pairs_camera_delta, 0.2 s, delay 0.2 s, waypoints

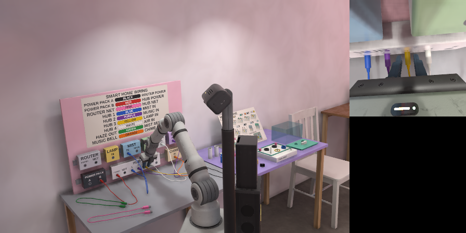R -194 334 2234, -24 75 61, 81 -19 55, 26. Base. Camera 1691, -6 -97 -25

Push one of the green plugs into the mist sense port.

position x=+5 y=-18 z=-16 rotation rx=-0.2 ry=-0.2 rz=-0.6 | base forward=+1 left=+0 turn_left=+0.0
